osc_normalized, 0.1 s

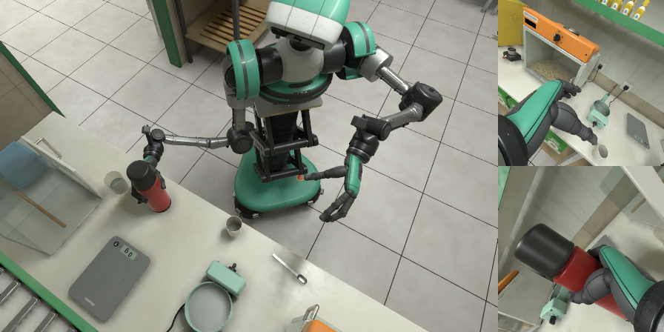R 351 -579 144, 94 35 0, 35 -94 -1, 53, tips 16 8 124, 21 77 125, 4 75 125, -12 79 122, -28 99 105. L 566 -130 341, 2 -86 -51, -100 -3 0, 96, tips 15 9 124, 21 -103 125, 4 -103 125, -13 -104 122, -28 -102 103. Camera 816 -366 1022, -48 12 -87, 24 97 0

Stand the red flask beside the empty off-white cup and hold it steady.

[0.000, 0.000, 0.000, 0.000, 0.000, 0.000, 0.23, 0.000, 0.000, 0.000, 0.000, -0.006, -0.003, 0.000, 0.000, 0.000, -0.001, -0.006, -0.001, 0.000, 0.000, 0.000, 0.000, 0.000, 0.000, 0.000, 0.000, 0.000, -1.00, 0.000, 0.000, 0.000, 0.000, 0.000, 0.000, 0.000, 0.000, 0.000, 0.000, 0.000, 0.000, 0.000, 0.000, 0.000]
